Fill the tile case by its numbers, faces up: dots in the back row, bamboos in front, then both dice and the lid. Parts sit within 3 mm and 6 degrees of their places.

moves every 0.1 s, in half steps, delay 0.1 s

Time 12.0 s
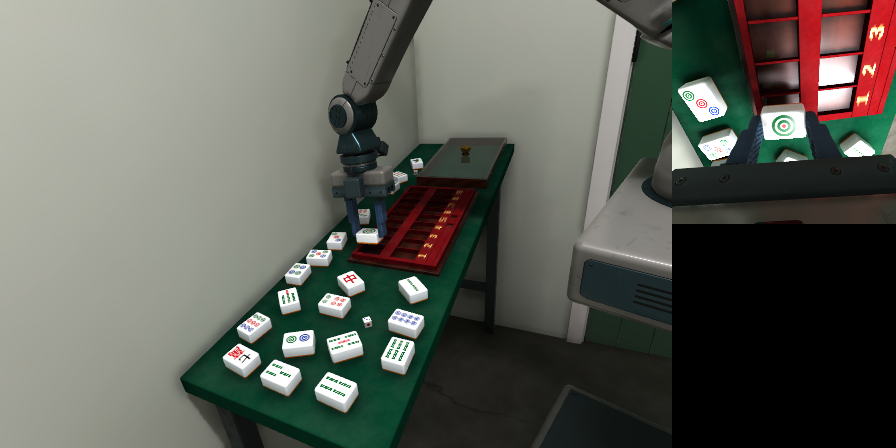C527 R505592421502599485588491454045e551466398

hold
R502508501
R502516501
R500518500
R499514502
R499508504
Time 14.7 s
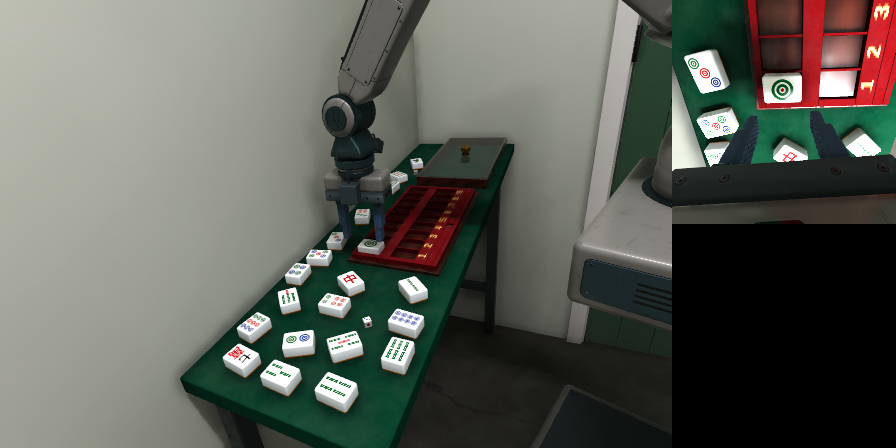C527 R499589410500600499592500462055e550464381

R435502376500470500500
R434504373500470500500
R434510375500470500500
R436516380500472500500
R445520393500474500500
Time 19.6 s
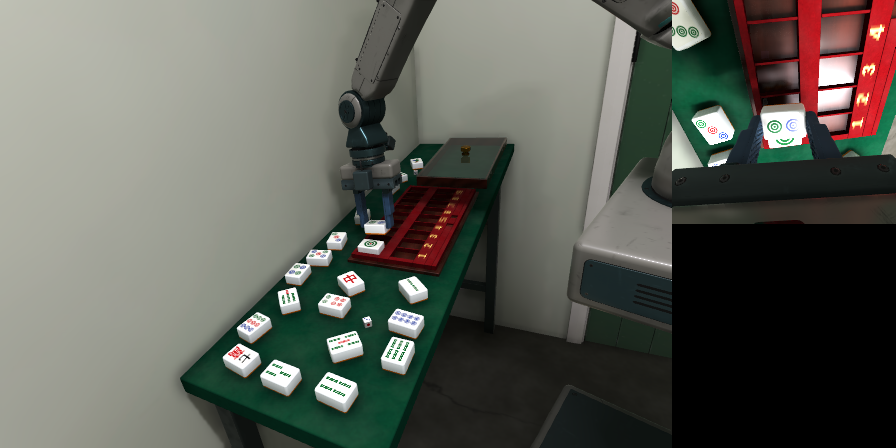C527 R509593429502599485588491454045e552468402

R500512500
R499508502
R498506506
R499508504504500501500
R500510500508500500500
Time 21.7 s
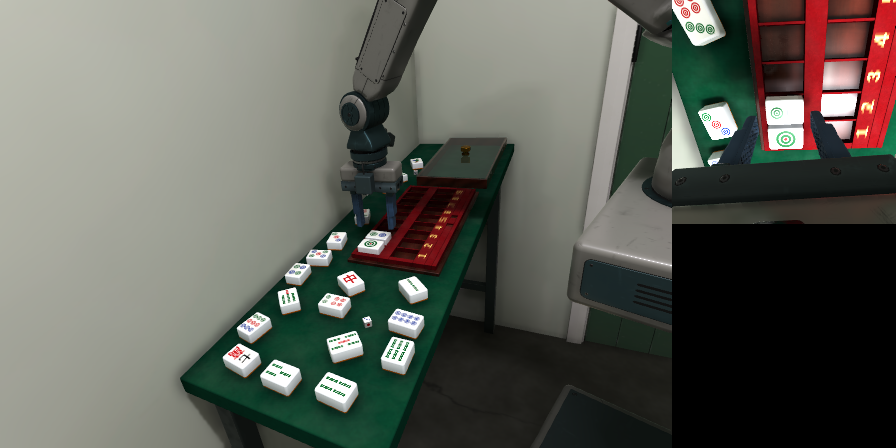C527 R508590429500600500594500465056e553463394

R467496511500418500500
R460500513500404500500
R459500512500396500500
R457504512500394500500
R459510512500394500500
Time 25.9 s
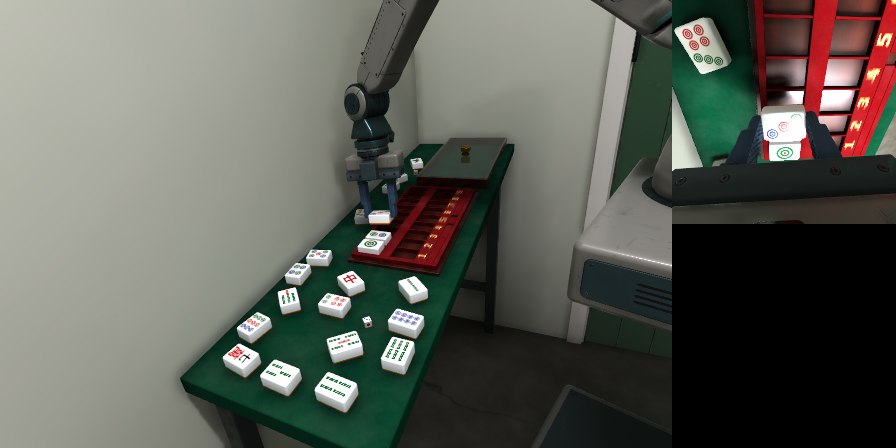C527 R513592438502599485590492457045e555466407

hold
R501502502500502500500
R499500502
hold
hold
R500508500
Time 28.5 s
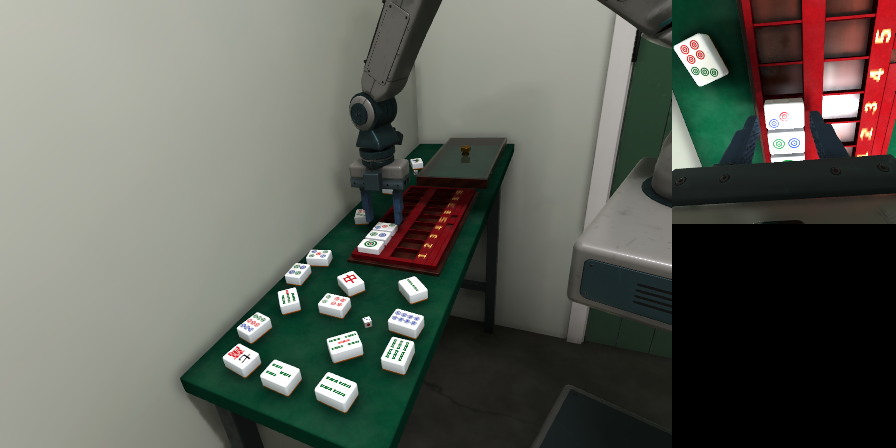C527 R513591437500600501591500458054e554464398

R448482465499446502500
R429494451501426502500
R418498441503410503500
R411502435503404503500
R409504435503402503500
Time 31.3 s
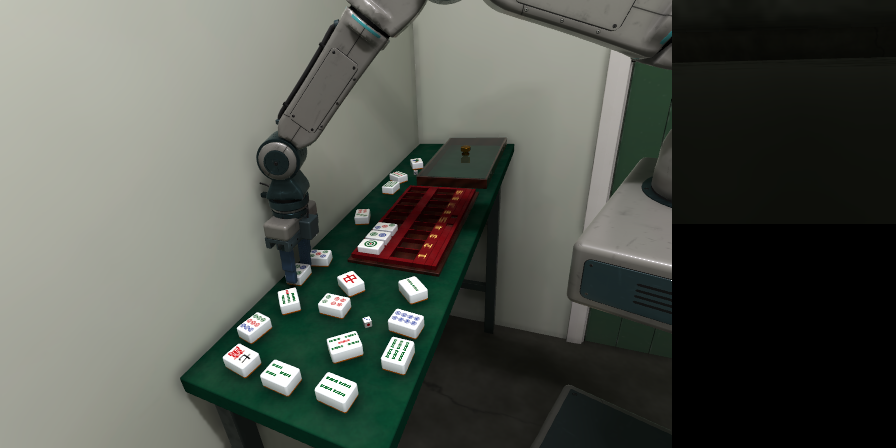C527 R469601407493600502541501591045e539484395

R500480500
R502460501
R507440504500504500500
R515432511499512498500
R536450528495532496500
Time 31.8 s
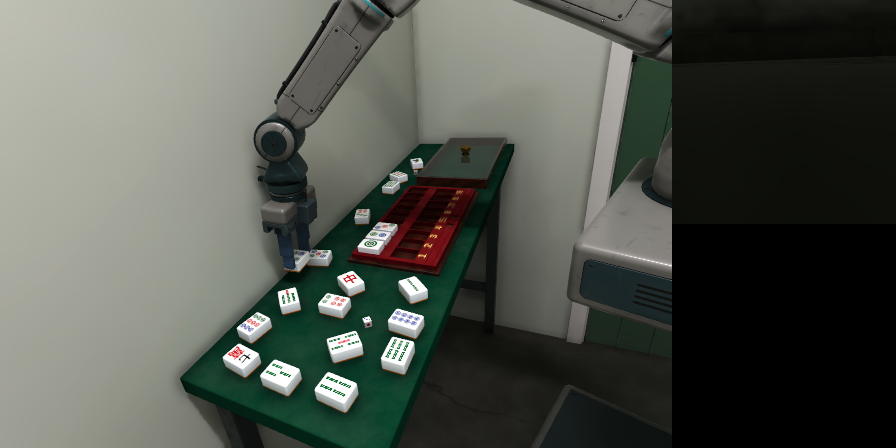C527 R471590408494600502545501589045e543476394

R556474544493554496500
R579492562491576495500
R593496572492590493500
R601500579492596491500
R601504581492598491500
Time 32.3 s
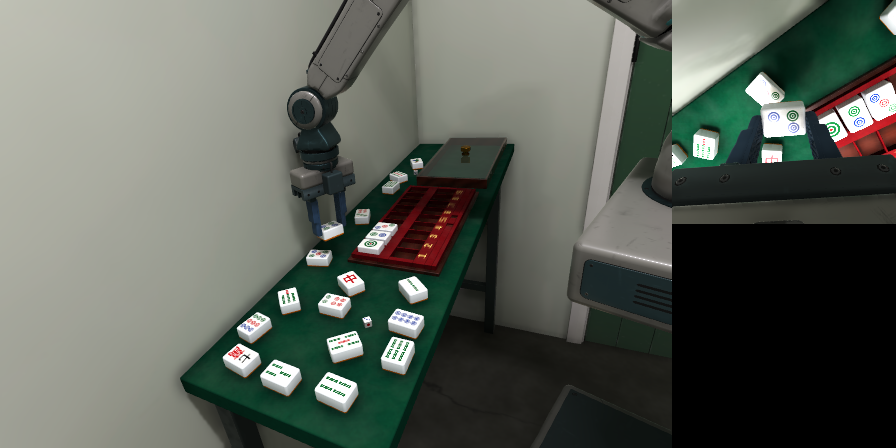C527 R491586425499600498592502540045e551467399

R601510581493598489500
R600516577493594488500
R586520566495582488500
R570520553499566489500
R544516534500542492500
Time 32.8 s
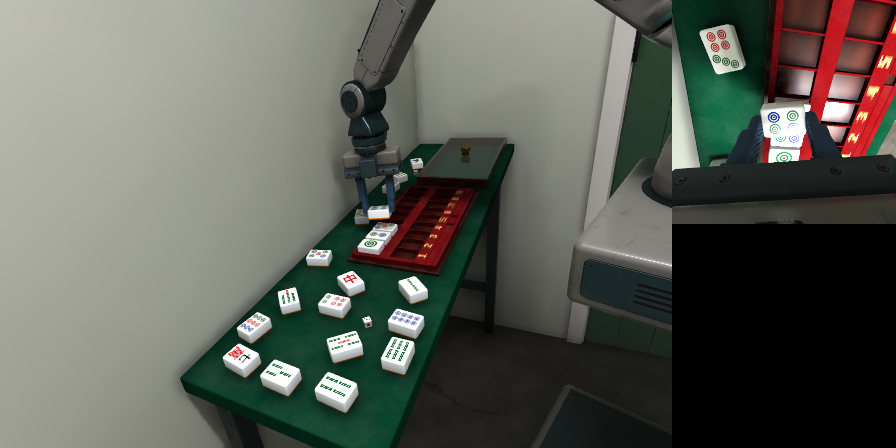C527 R515590443505600491592493463045e555466406

R522510517499522496500
R508504507
hold
R500500500
hold
hold
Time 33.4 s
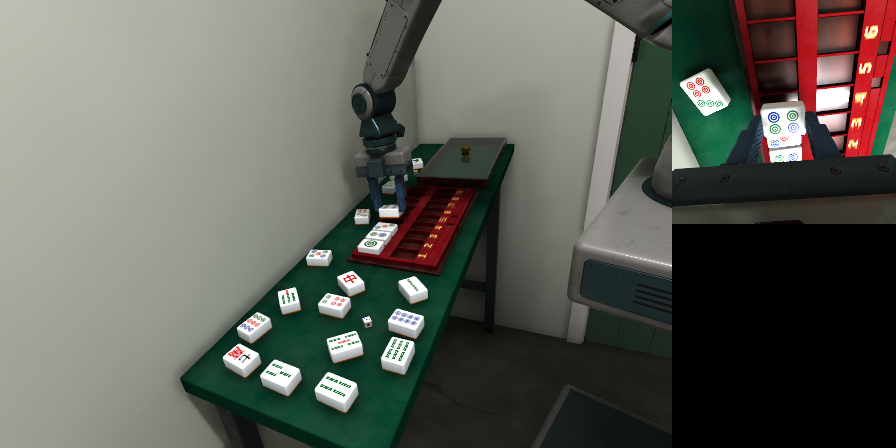C527 R518592445506599491588491454045e555467407

R500508500
R499516502
R499518502
R500514500
R499508502
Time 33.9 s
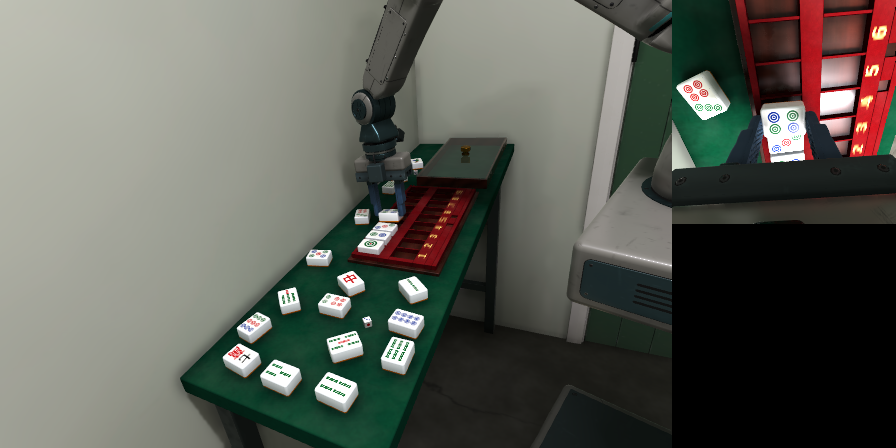C527 R518595446506599491588491454045e554469408

R499504504502500501500
R501506504504500501500
R500510500510500503500
R501514496520500504500
R499514496524500503500
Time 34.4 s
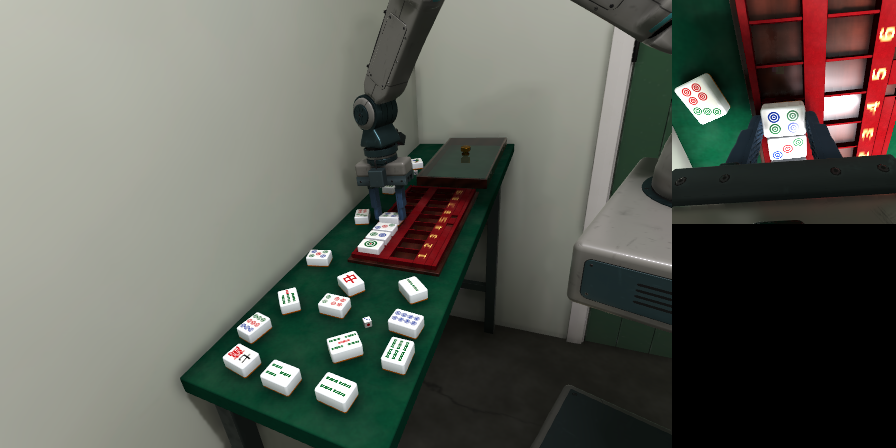C527 R518598446504600498588496453045e552469406

R501508496516500501500
hold
R500500500502500501500
hold
hold
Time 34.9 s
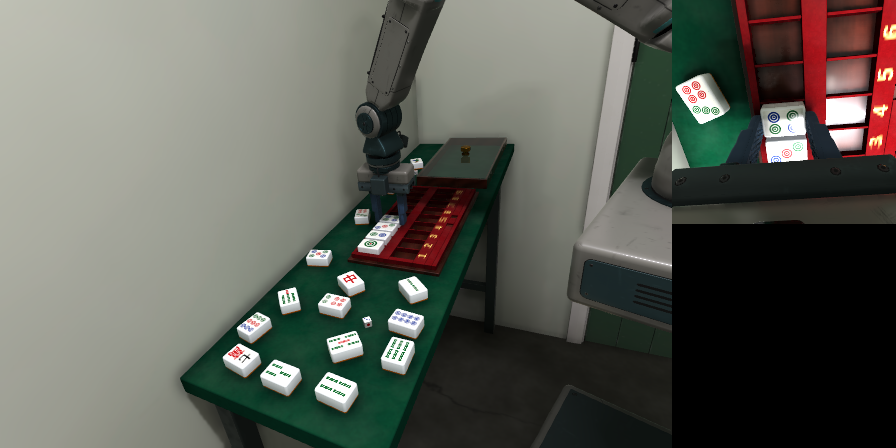C527 R518599445503600506588500453045e551469401

R500500500500500500510
R500500500500500500508
R500498500
R502486501
R500472500
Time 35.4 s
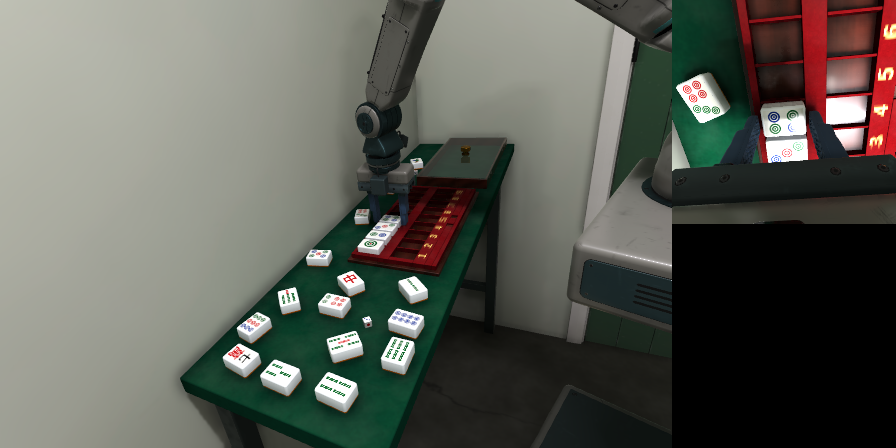C527 R518598445503600506588500453053e551468401

R497460497
R488456490500498500518
R468468476498494499500
R445484460496490501500
R423498445496486501500
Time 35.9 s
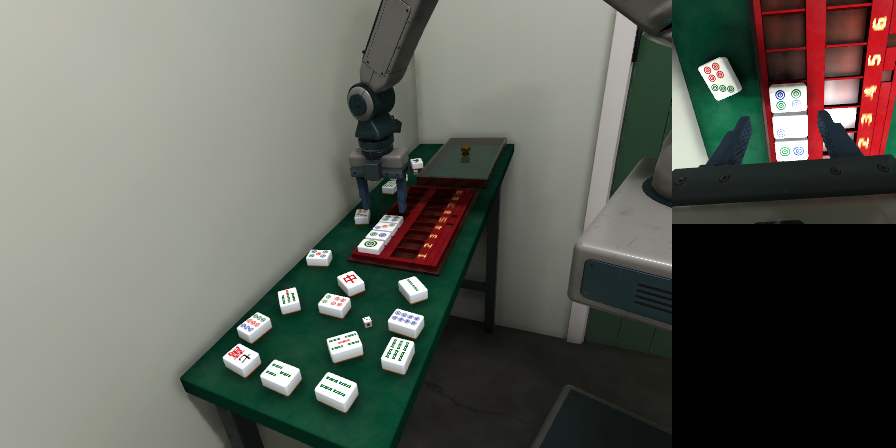C527 R511589441503600505590500457071e552465396

R410504437495486503500
R404510431495484503500
R406516432495484503500
R418520439495486503500
R434522450495488503500
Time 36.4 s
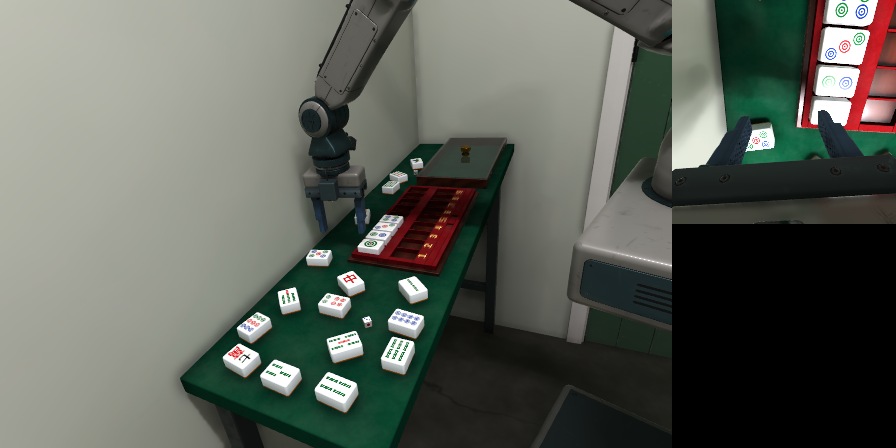C527 R488592423501600501595499470071e544474389

R457516470
R477510485499496502500
R491504495
hold
hold
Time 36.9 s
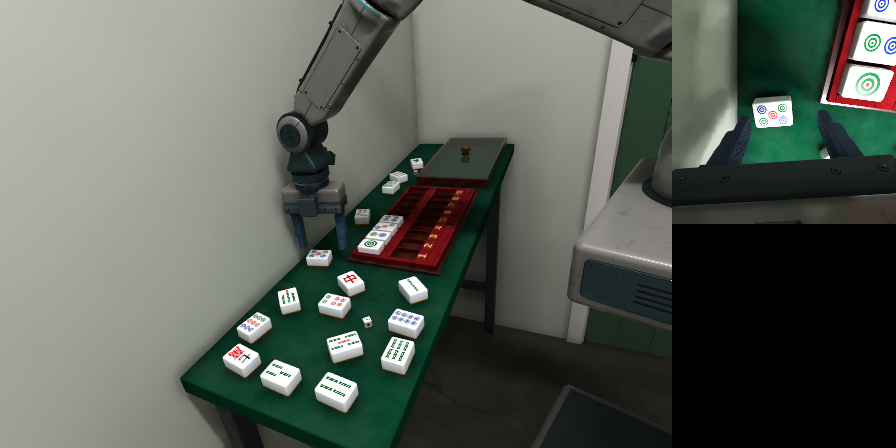C527 R481595419500600500596500473071e541478388

R502500501
R502502501
R498510501
R495520503
R497528503
R499528502
R500518500
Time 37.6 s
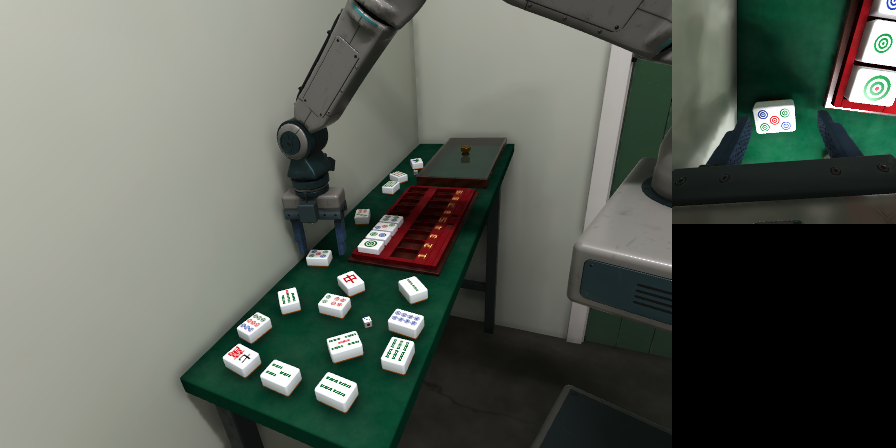C527 R481599420500600500596500473071e540481389

R500508500500500500469
hold
hold
hold
R500498500500500500491
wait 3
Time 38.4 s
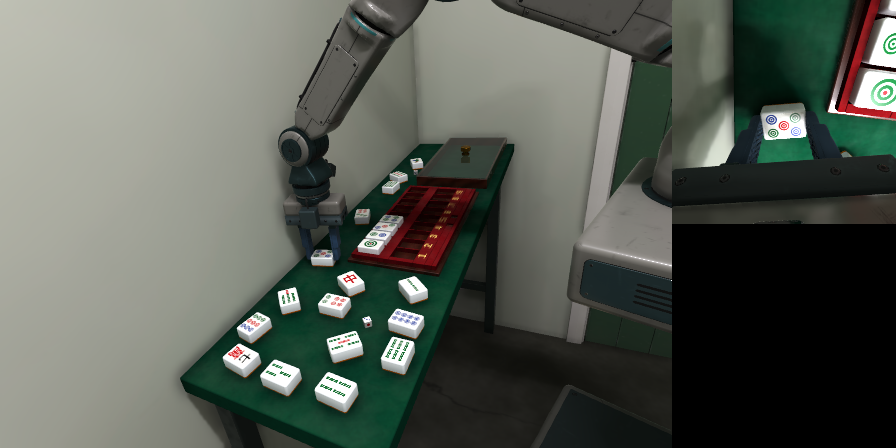C527 R481601420500600500596500473045e539482389

R500494500
R500480500
R502462501
R507444504
R517434513498502499500
R538450533496506499500
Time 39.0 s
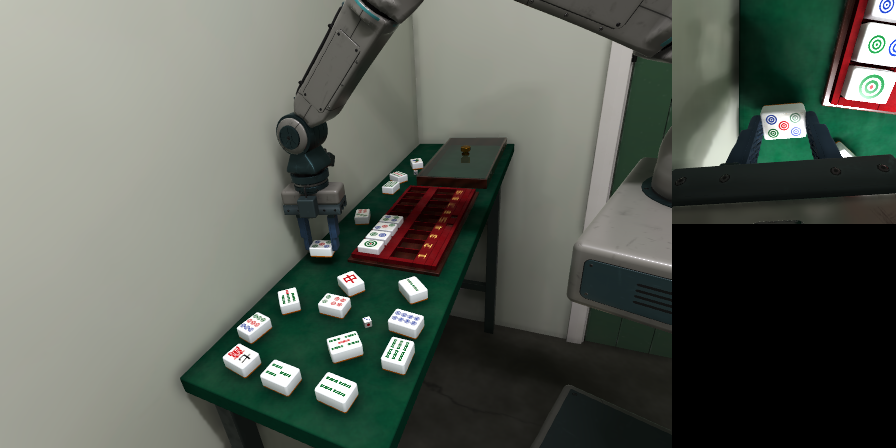C527 R482592420500600500596500473045e543475389

R563474553492510498500
R589492573490512497500
R603500586489516496500
R612510593489516496500
R608516591489516496500
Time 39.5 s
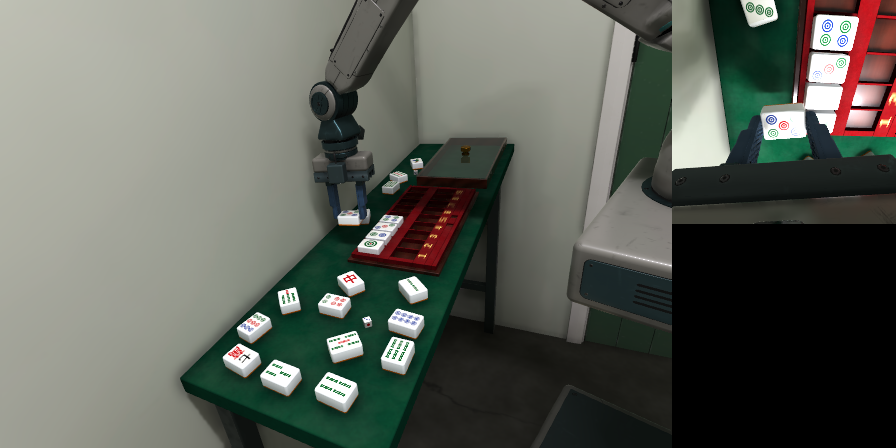C527 R502587437501600492593496463045e553467404

R595518579490514497500
R577518563492512498500
R548514540
R525510520499504498500
R508506507
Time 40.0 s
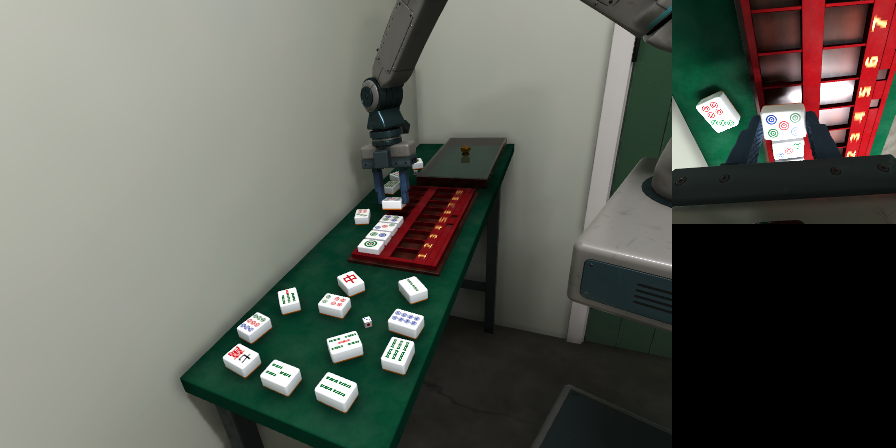C527 R522591454501599485589492454045e559468416

hold
R502500501
hold
R500500500
R500508500
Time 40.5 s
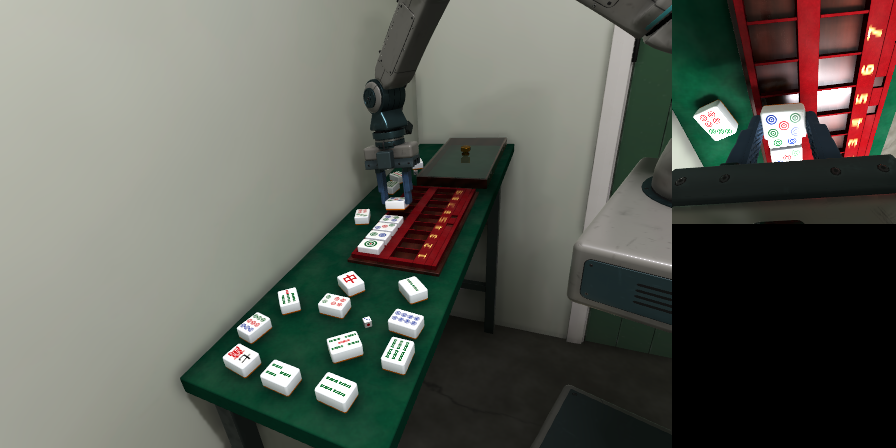C527 R523592455502599485588491454045e558469416

R501518498
R500518500
R498514501
R497508503
R499506504
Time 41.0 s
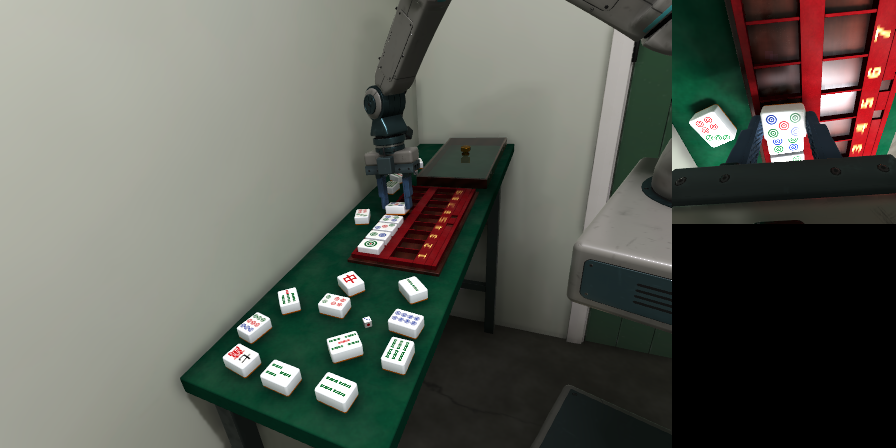C527 R523596455502599485588491454045e557471417

R499506502504500501500
R500508500510500503500
R501512498518500503500
R501514496524500503500
R501510496518500501500
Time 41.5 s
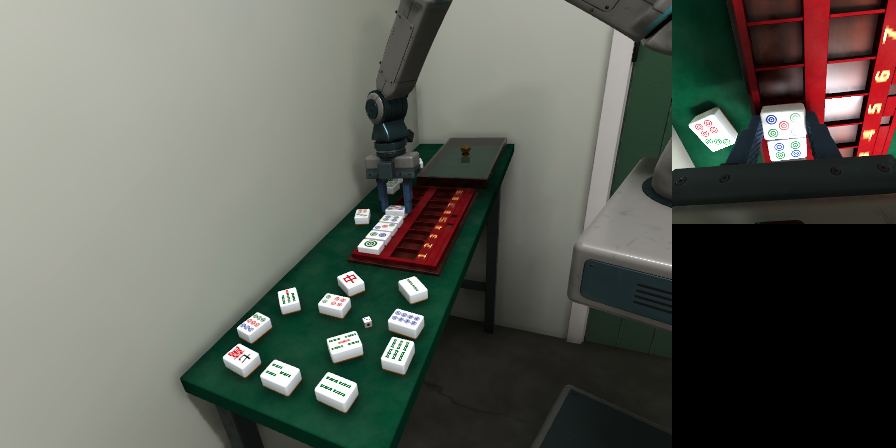C527 R522598455500600494588497453045e556470413

hold
hold
hold
R500500500500500500511
hold
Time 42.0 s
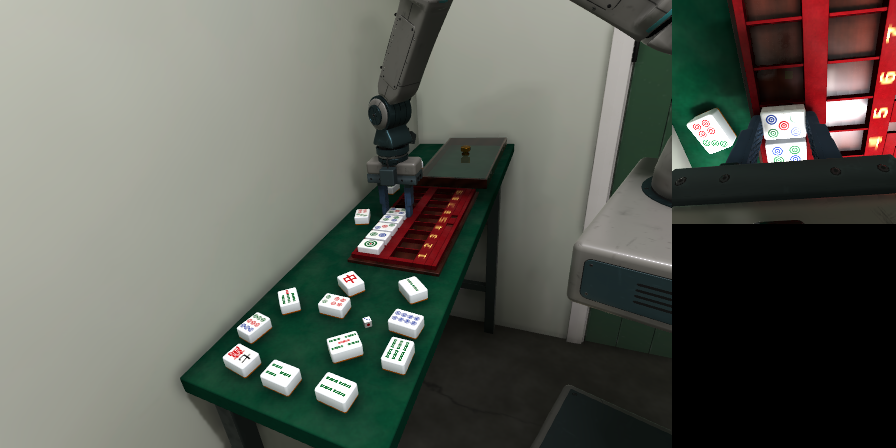C527 R523599454500600500588500453045e555470411

hold
hold
R500496500
R500486500
R501472498
R498460493
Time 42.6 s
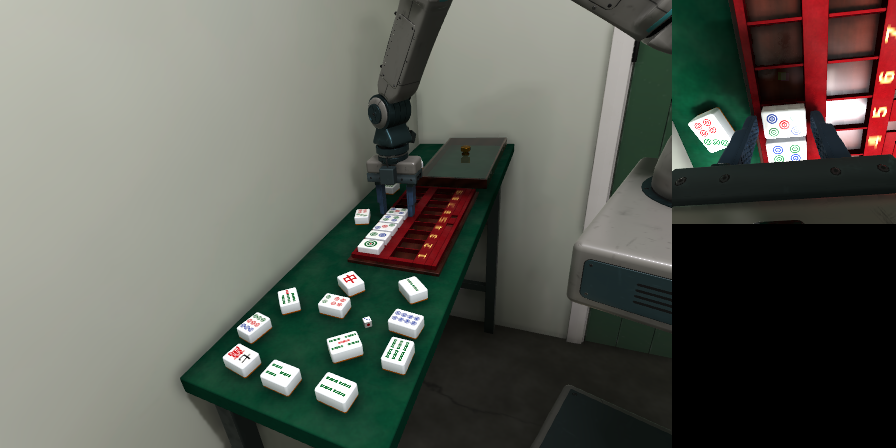C527 R523597454500600500588500453056e556468410

R493456483
R479466458
R465482429
R453494402
R443498384
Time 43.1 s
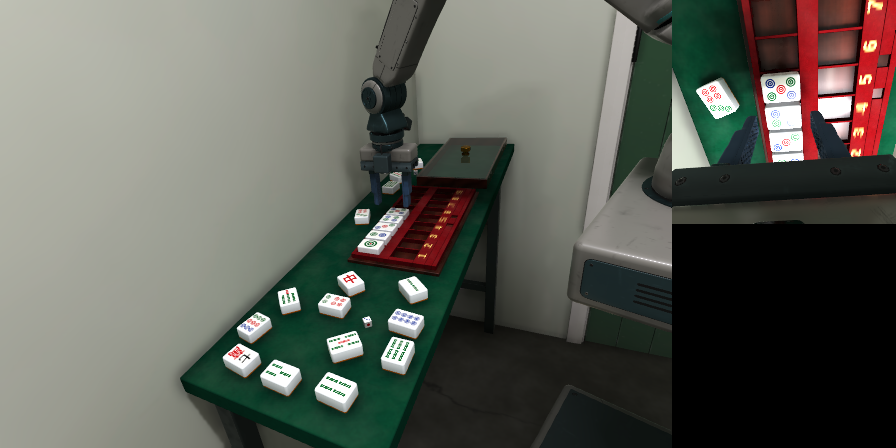C527 R517589443500600500588500453056e555462399

R439500377
R438500374500502500500
R438502374
R438504374
R440512375
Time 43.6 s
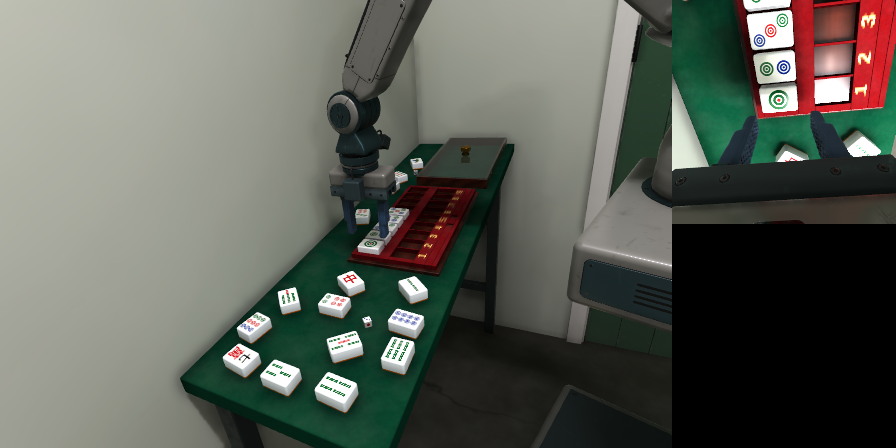C527 R501589410500600500588500452056e550464378

R441518378
R447520394
R457520414
R475516446
R487510473
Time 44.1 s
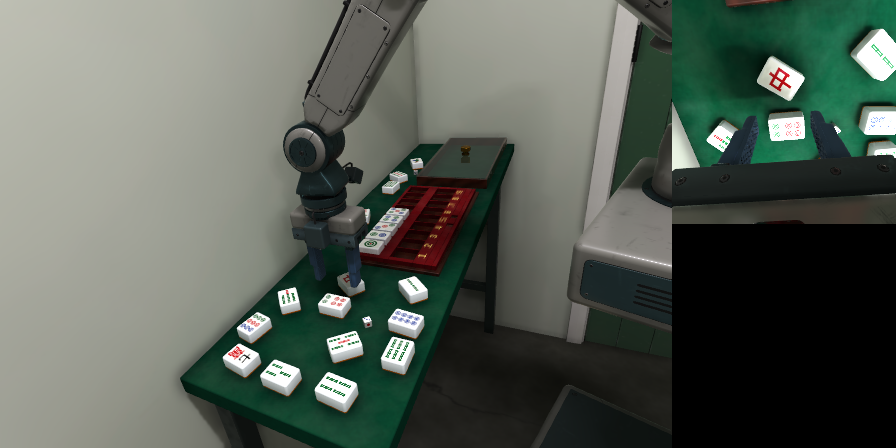C527 R488594384501600501588500452056e545470364

R496504493
R499500498
hold
R500500500
R500502500
R500510500
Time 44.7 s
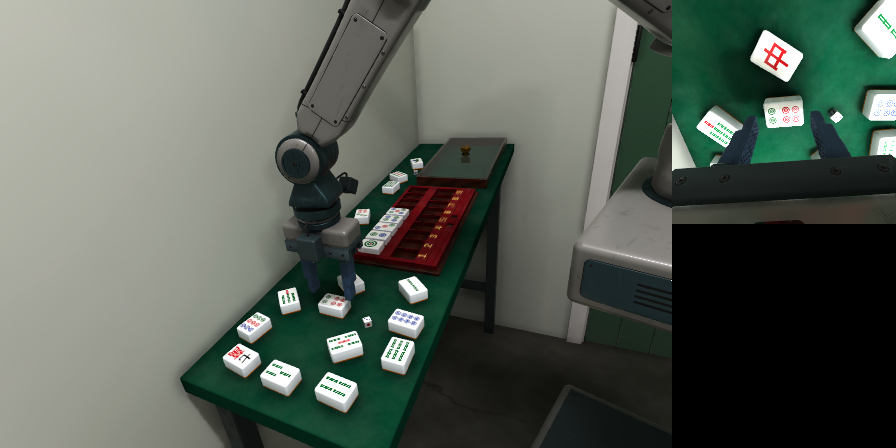C527 R486595381500600500588500452056e544472362

R502520501
R502526501
R500528500
R499518502
R499508502500500500484
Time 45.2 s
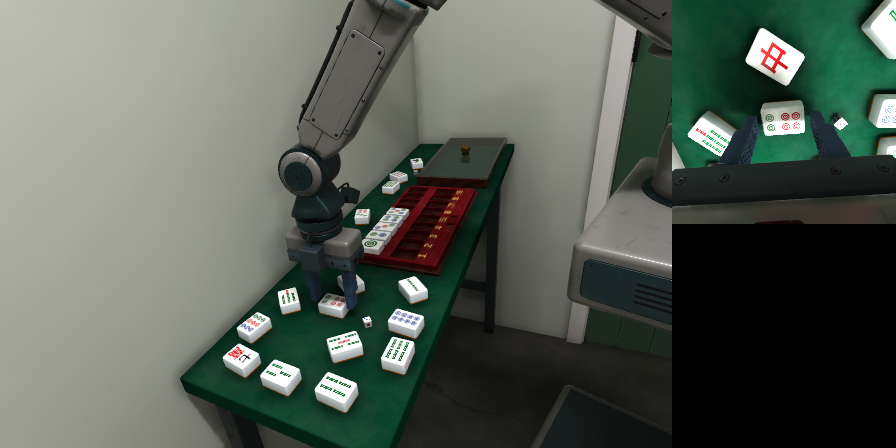C527 R487601380500600500588500452056e542475363

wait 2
R500500500500500500491
hold
R502498501
R502496501
R500484500
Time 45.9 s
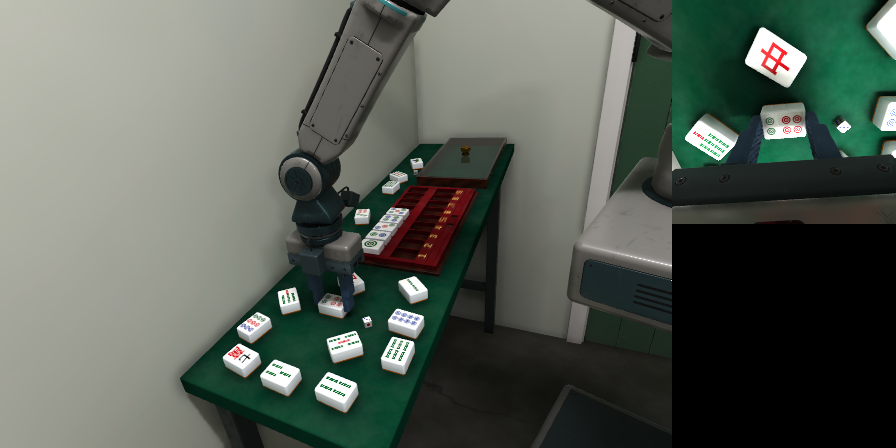C527 R487601381500600500588500452045e542475363

R500468500
R505448506
R509436517498500499500
R519440539
R532456566496500499500
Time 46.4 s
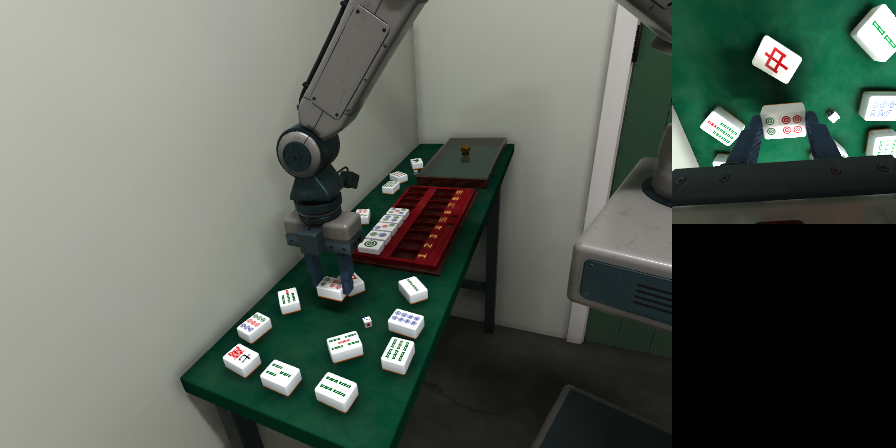C527 R487591382500600500588500452045e546469363

R547478594494500498500
R554492611494500498500
R558500618494500500500
R558500618494500500500
R560500619494500498500
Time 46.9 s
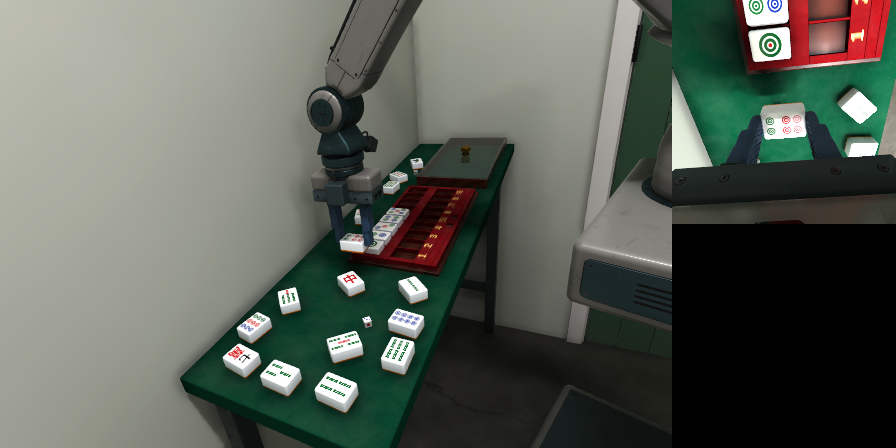C527 R501585410501600495588497453045e553461385

R558500618494500498500
R558502618494500498500
R559506621494500498500
R559514621494498498500
R557520616494498498500
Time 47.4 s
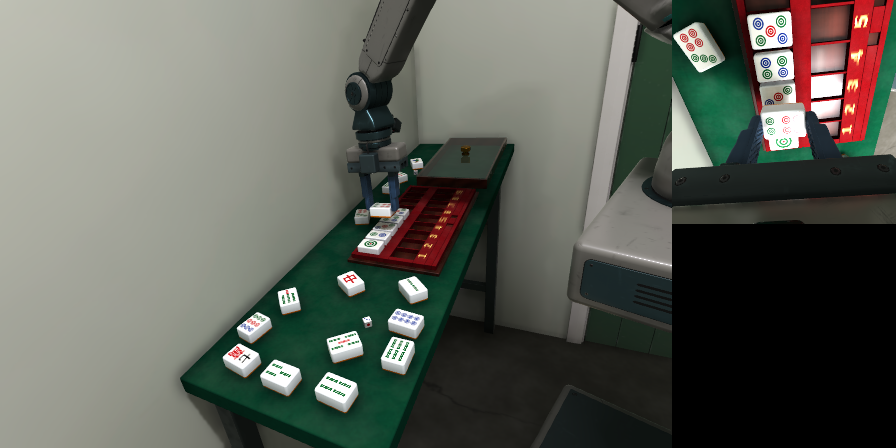C527 R516586441502599489588493453045e557464406

R549522601496500501500
R540522581496500501500
R526518552498500499500
R513512525
R504504507
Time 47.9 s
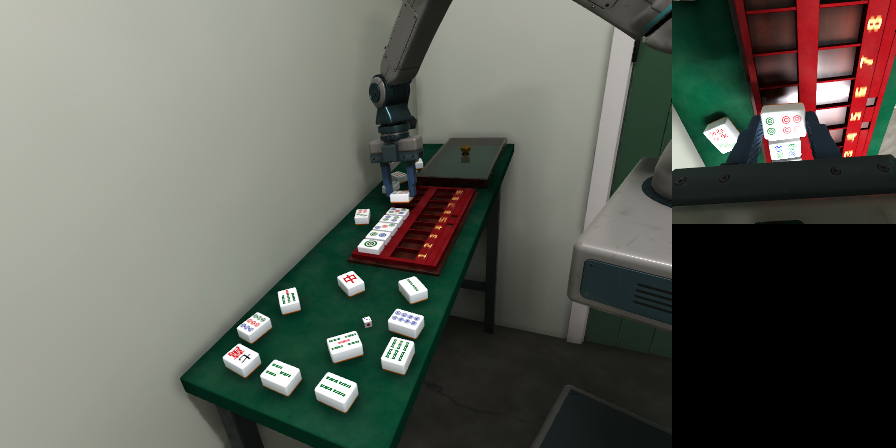C527 R527592462502599485588491454045e560470420

hold
hold
hold
R498510499
R498518499
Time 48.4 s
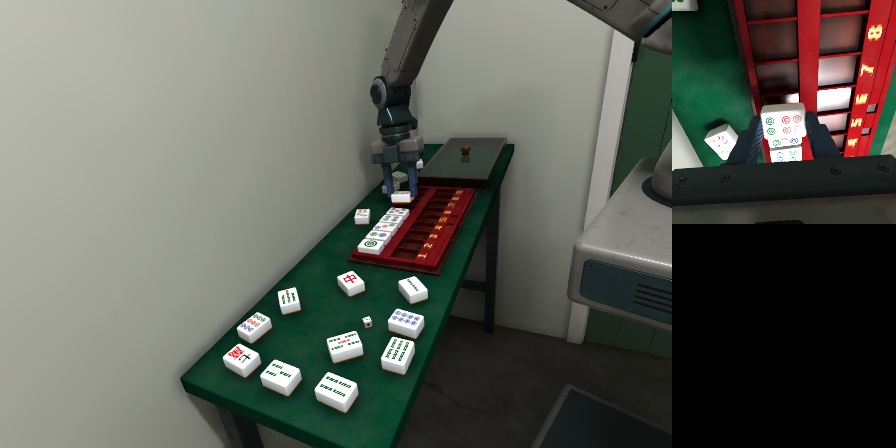C527 R527592463502599485588491454045e559471420

R500518500
R500512500
R499508502
R499506504
R499508504504500501500
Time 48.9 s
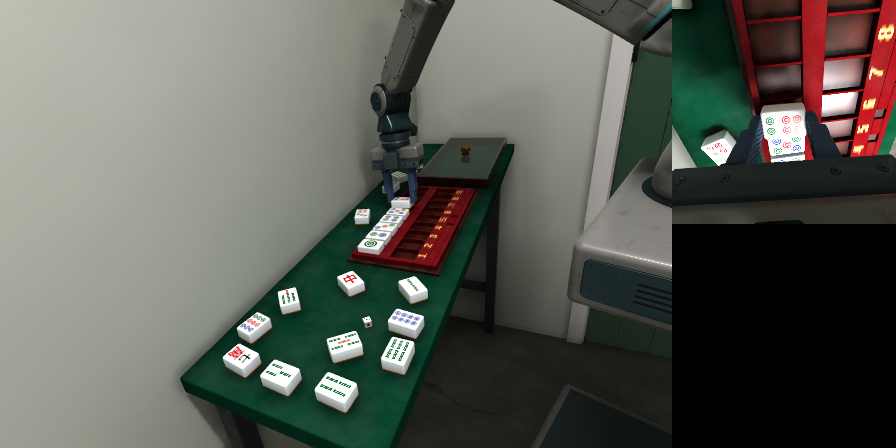C527 R527596463502599485588491454045e558473421

R500510500510500503500
R501512496518500503500
R501514496524500503500
R501508496518500501500
R501502498
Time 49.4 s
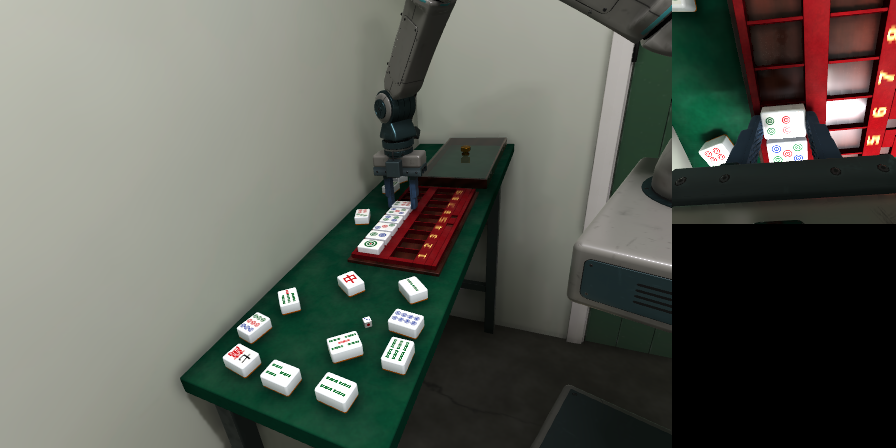C527 R527599463500600500588500453045e557471416

R500500500500500500500
R500500500
R500500500500500500511
hold
hold
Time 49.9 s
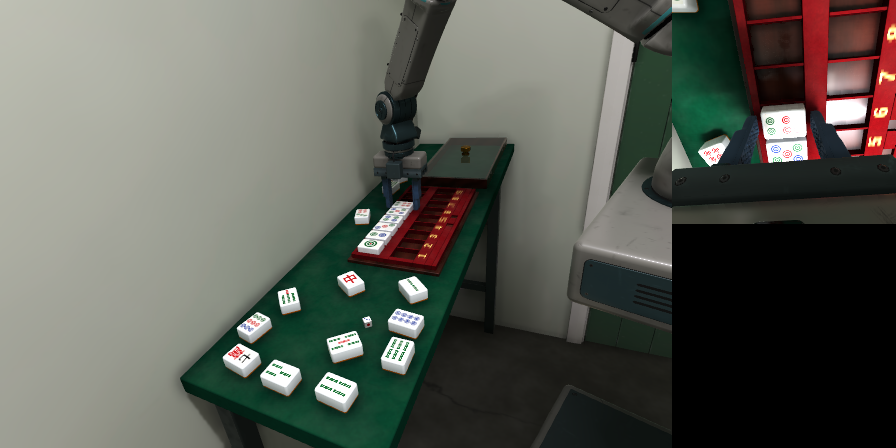C527 R527599463500600500588500453056e556471416

hold
R500498500
R500488500
R500474500
R498460499500496500500
R496454499500488500500
R487466500500468500500
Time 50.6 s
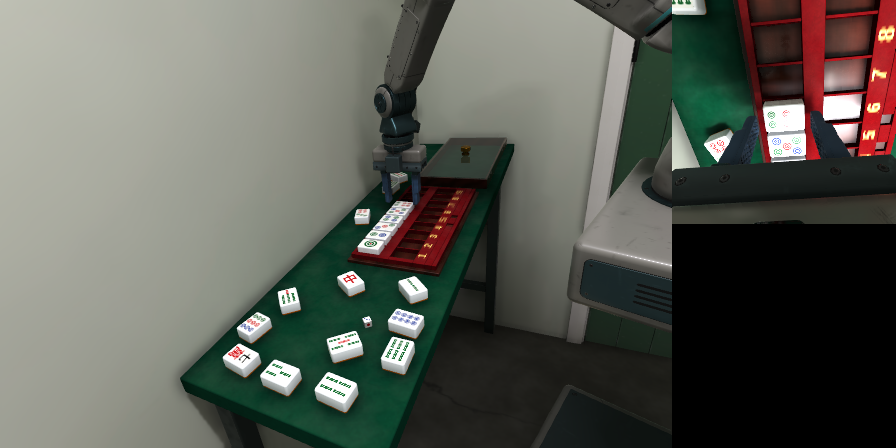C527 R526593463500600500589500455056e559466413

R477484499500448500500
R466496500501428498500
R463498499501416498500
R461500498498410499500
R458500500498406499500
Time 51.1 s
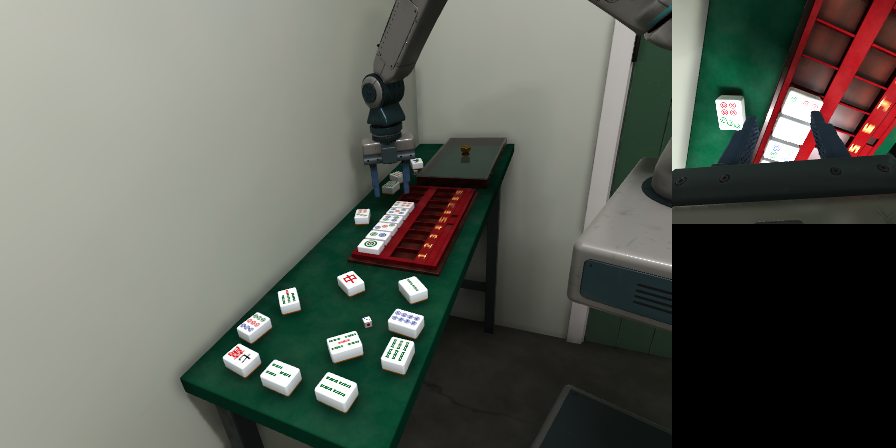C527 R519589462501600500599499512056e560467417

R458502500500406500500
R459504498500406500500
R459510498499408502500
R458516500499410502500
R465520500500422500500
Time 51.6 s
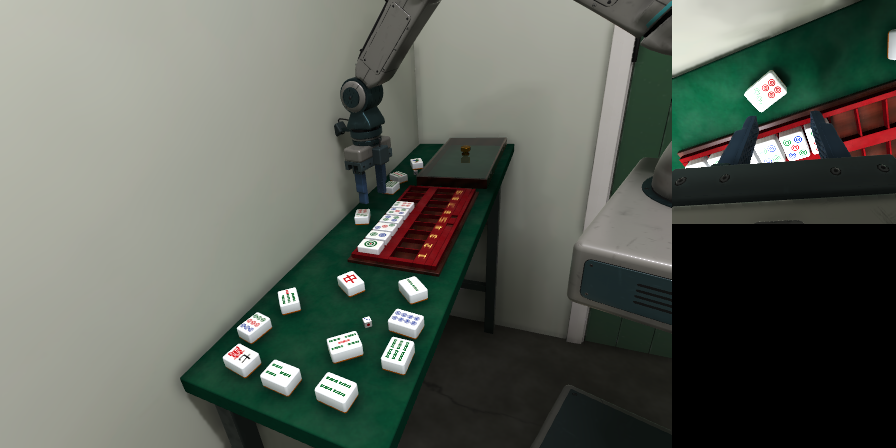C527 R508591462500600500555500583056e560473424

R473518500500436500500
R482516499500458500500
R492510500500480500500
R496506499
R500500500500498500500
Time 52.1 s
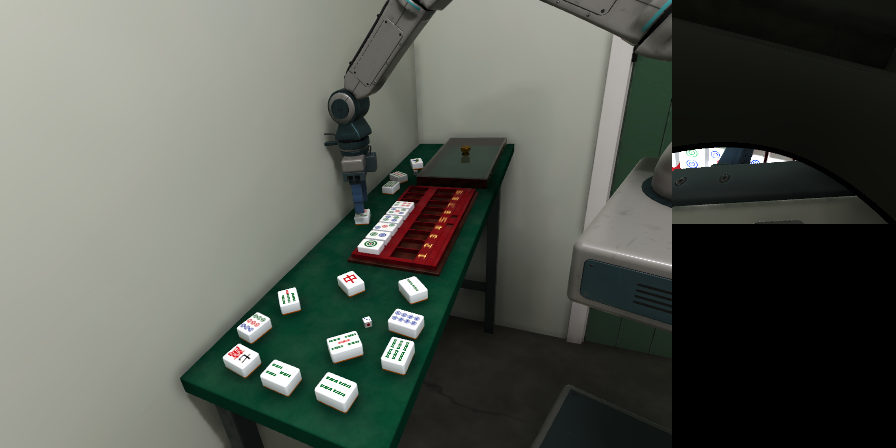C527 R503595462500600499516501599056e559478427

hold
hold
R500512500
R500522500
R500528500
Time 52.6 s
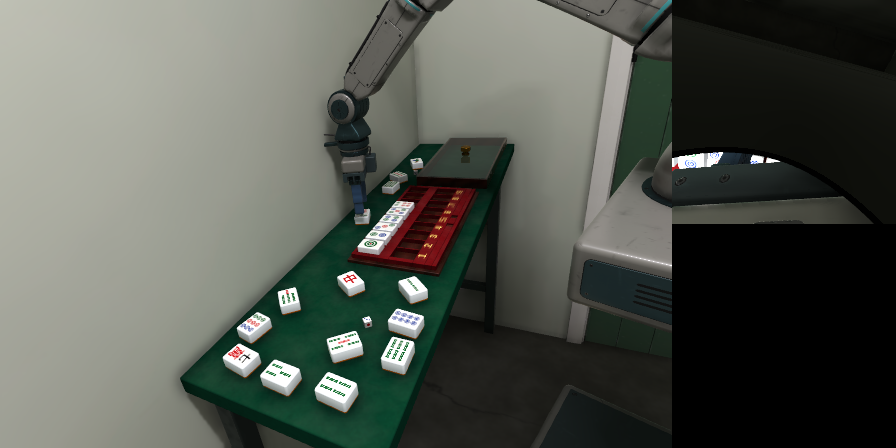C527 R503596462500600499516501599056e559478427

R500526500
R500518500
R500508500500500500484
hold
R500500500
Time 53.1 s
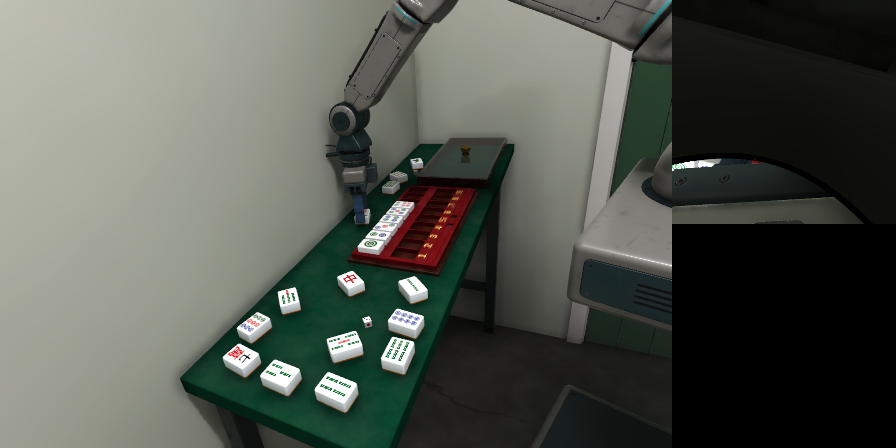C527 R503601462500600499516501599045e558481428

R500500500500500500491
hold
R500498500
R500494500
R500480500
R502466501
R506448502500496500500
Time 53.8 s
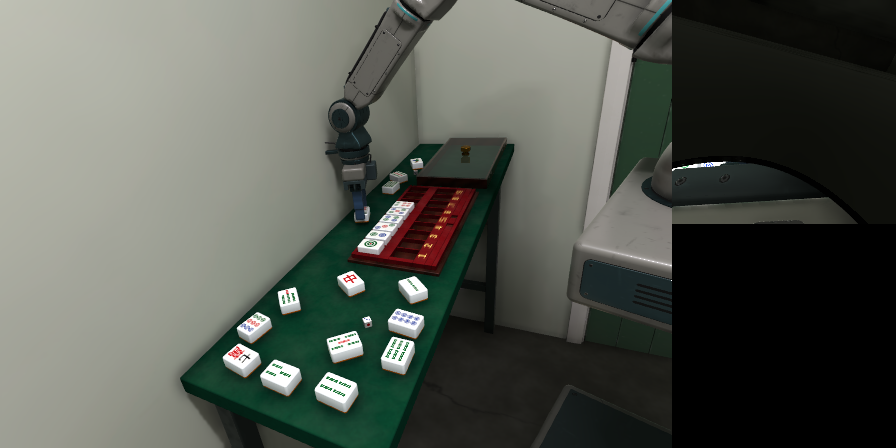C527 R503597462500600499516501599045e559479427

R511438504500488500500
R527452508496468501500
R542476515492446500500
R563494521489426501500
R572500524489414503500
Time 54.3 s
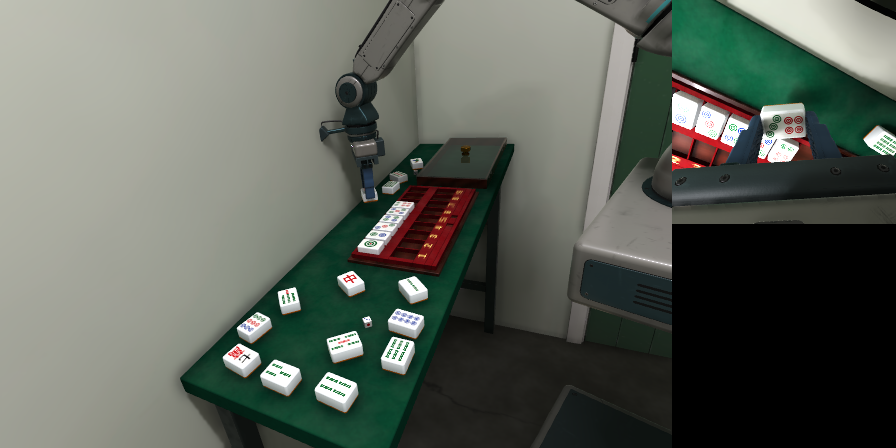C527 R511588465501600495479505598045e569472432

R578506524488406505500
R574512525488406507500
R564516522488418507500
R554516516490436505500
R535514509494458505500
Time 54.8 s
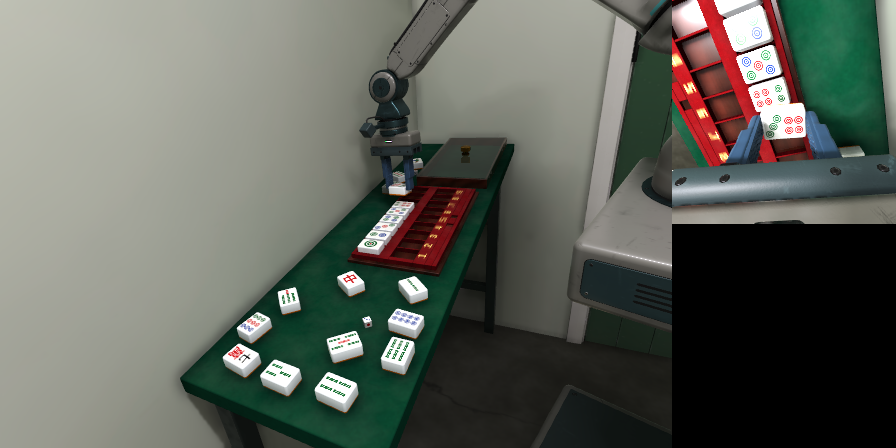C527 R529591470502599485417510555045e586474445

R517508505497478503500
R506504502
R500502500500498500500
hold
hold
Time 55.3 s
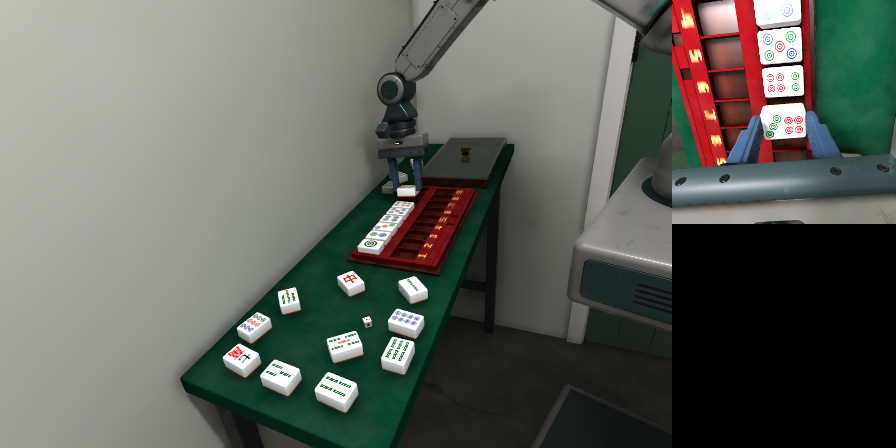C527 R531592471502599484412509546045e588475447

R500508500
R500516500
R498518499502500501500
R498514499
R499508502
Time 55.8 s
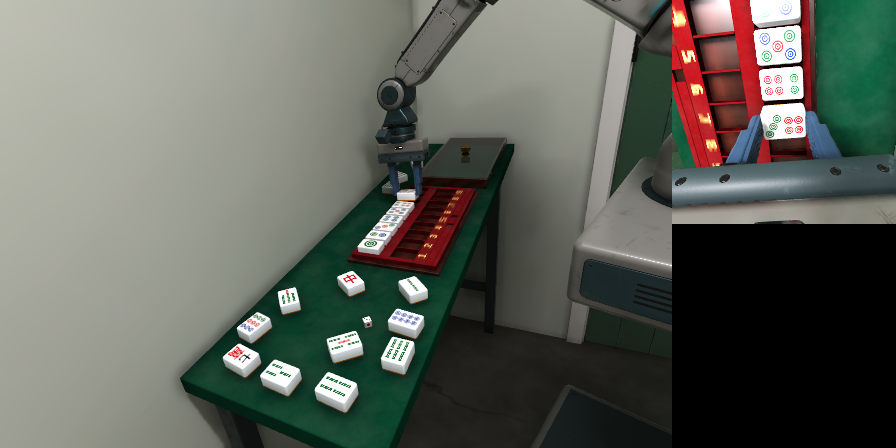C527 R531595471502599485412509546045e587477448

R501506504
R501506504504500501500
R500508500510500501500
R501512498518500501500
R499514496524500503500
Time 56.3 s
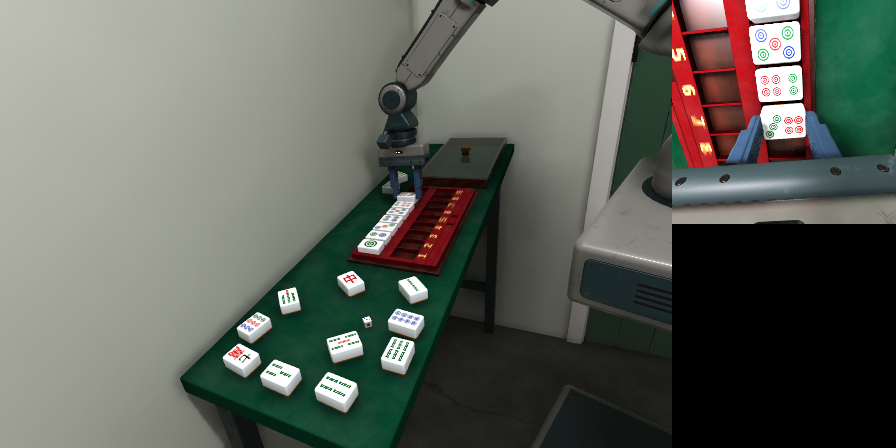C527 R531598471501600492412505547045e585475446

R499508496518500503500
hold
hold
R500500500498500499511
hold
